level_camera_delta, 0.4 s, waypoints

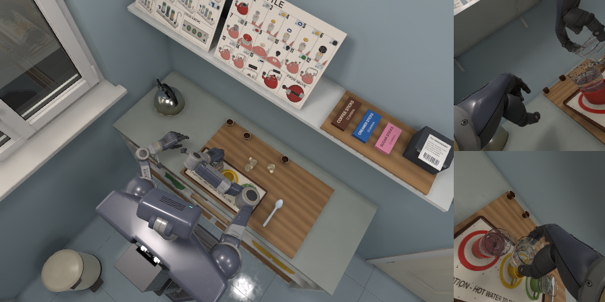R 18 1368 576, 25 96 -9, 58 -8 81, 60, tips 15 10 125, 24 85 125, 6 84 125, -10 43 56, -22 42 51. L -162 1395 701, 59 71 38, -60 71 -38, 32, tips 15 -14 125, 15 -79 126, 6 -44 74, -10 -40 66, -22 -39 60. Base. Camera 2347, 5 91 42, 100 -5 0

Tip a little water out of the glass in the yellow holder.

R517501488512500515485t502536492i499484498m500481496r500500500l500500500 L500500500500500500499i500499500m500500500r500500500l500500500 B500500500
